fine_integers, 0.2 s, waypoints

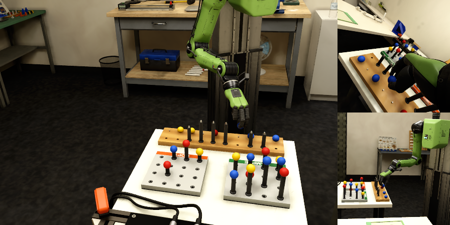R 395 -226 90, 16 -2 -99, 98 -12 16, 17, tips 15 31 124, 24 63 125, 6 63 125, -10 41 59. Camera 1395 -788 742, -85 23 -47, 28 96 -5
39502,-22586,8981,22621,19997,1587,1697,1536,3099,12383,2422,6287,12488,581,6304,12522,-1000,4072,5886

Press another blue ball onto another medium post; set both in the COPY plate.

44839,-21553,12017,22511,20180,1609,246,1840,5446,11534,2247,5278,12170,528,5015,11946,-1002,4209,5628
